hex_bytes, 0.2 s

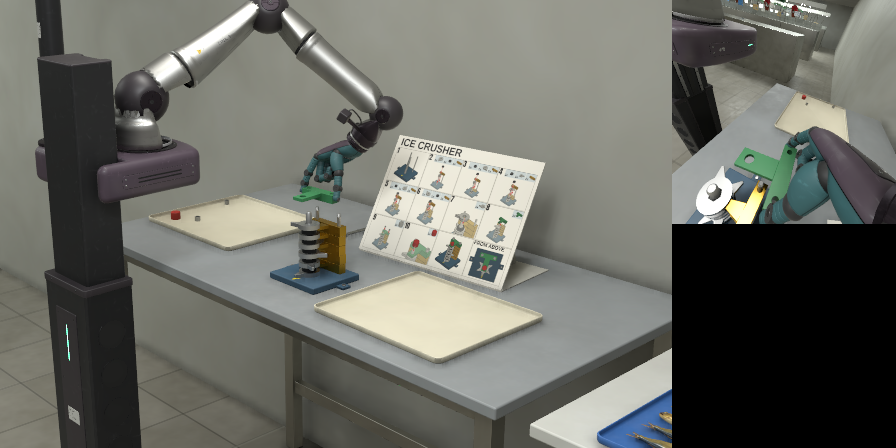R -37 630 2269, -28 92 -29, -72 0 69, 64, tips 15 -6 124, 16 99 125, 6 45 63, -10 43 56, -22 41 51. Base. Camera 813, 0 30 95, 100 0 0

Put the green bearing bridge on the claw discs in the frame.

8CC69A8187C77F286D7DD8008008007F77ED802800800800800800800800800800800800800
